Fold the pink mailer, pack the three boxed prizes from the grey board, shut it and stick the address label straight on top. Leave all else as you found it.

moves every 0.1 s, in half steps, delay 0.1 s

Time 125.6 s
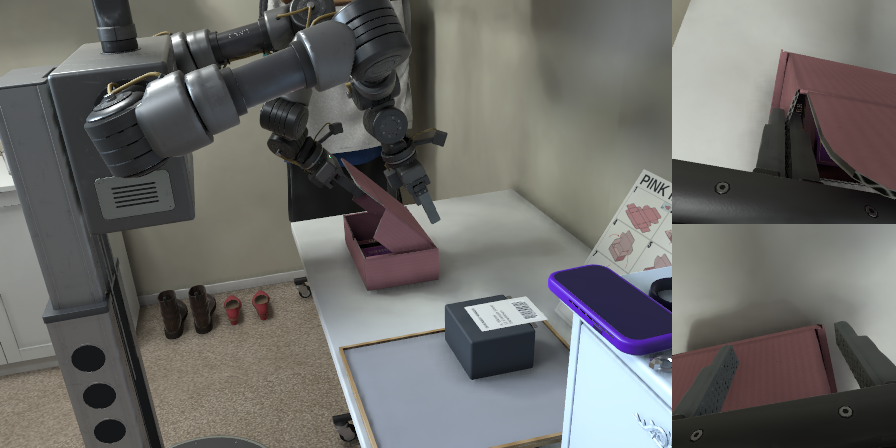C524 R540634553538592507517501402100e510538499 L505635590570571512515502401002e486538605

R502564558501500492500e489572559
R502558543e494572536
R507554523e497560521
R510548512e496542514 L500500500500500500516
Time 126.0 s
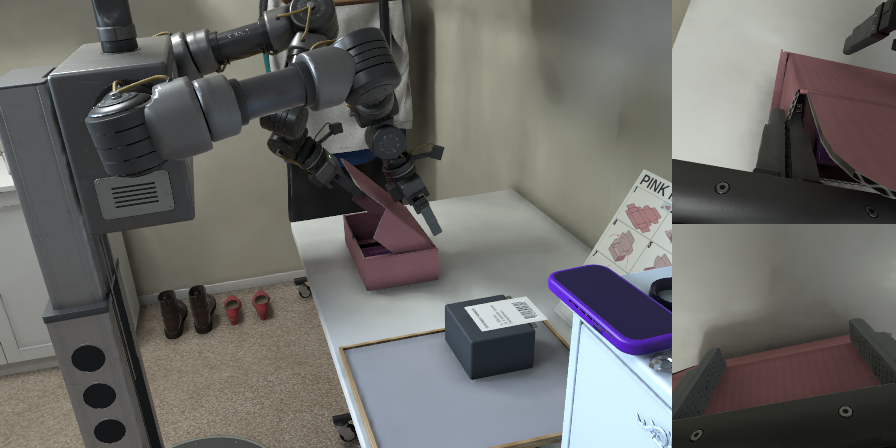C524 R541647564541591507517500401110e508552508 L505635590570571512515502401002e486538605

R508532504
hold
hold
hold
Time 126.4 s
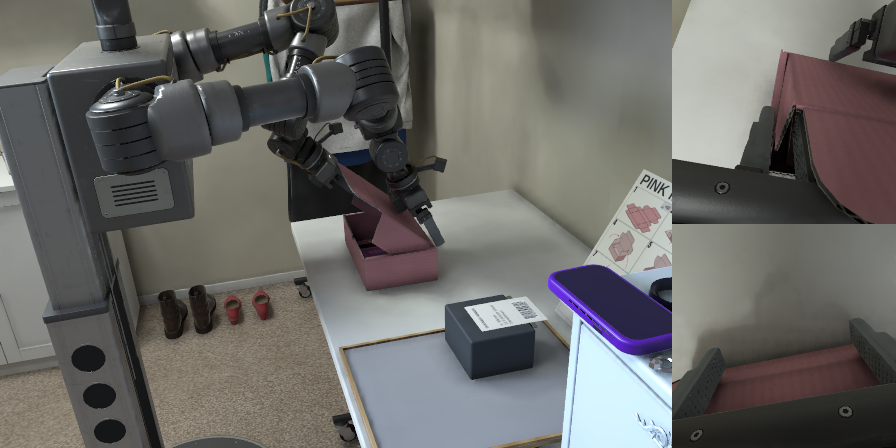C524 R543652565541591507517500401110e508555509 L505635590570571512515502401018e486538605

L493492498e498484479
R500502500500500497500 L483482496e495466444
L475474495e493460430
R499502498 L475474495500500500482e494466443
